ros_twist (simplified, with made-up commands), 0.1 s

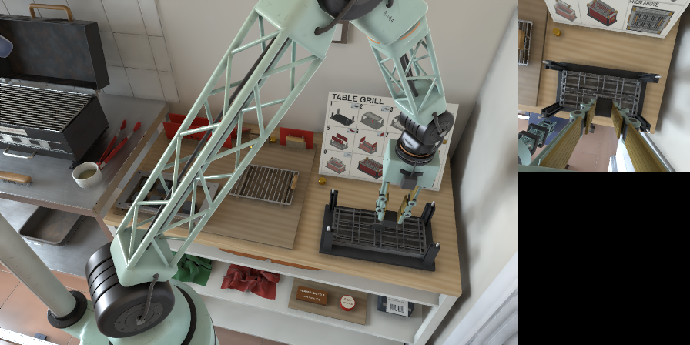R 579 -429 156, -1 3 -100, 19 -98 -3, 39. Base. Camera -176 -402 1054, 61 32 -72, 41 -91 -5

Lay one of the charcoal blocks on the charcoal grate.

twist: {linear: {x: 0.016, y: -0.187, z: -0.041}, angular: {x: 0.00, y: 0.00, z: 0.00}}
gripper: {position: 0.029}
cmd_vel: {linear: {x: 0.000, y: 0.000}, angular: {z: 0.00}}
